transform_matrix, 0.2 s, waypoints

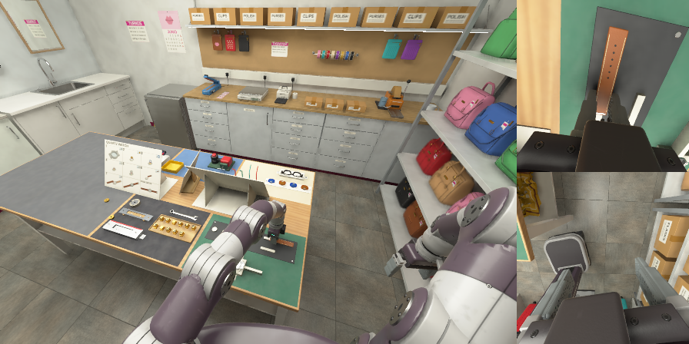R 323 -434 253, 0 0 -100, 0 -100 0, 94. L 547 -35 24, 0 0 -100, -98 22 0, 21. Base. Camera 28 4 876, 77 6 -64, 7 -100 0
right matrix: 1.000 0.000 -0.002 0.323 0.000 -1.000 0.002 -0.434 -0.002 -0.002 -1.000 0.253; gripper: 0.094
left matrix: -0.218 -0.976 -0.001 0.547 -0.976 0.218 0.000 -0.035 0.001 0.001 -1.000 0.024; gripper: 0.021
base: 0.000 0.000 0.000

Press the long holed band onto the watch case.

right matrix: 1.000 0.000 -0.001 0.323 0.000 -1.000 0.002 -0.433 -0.001 -0.002 -1.000 0.253
left matrix: -0.218 -0.976 -0.001 0.546 -0.976 0.218 0.000 -0.034 0.000 0.001 -1.000 0.036; gripper: 0.000
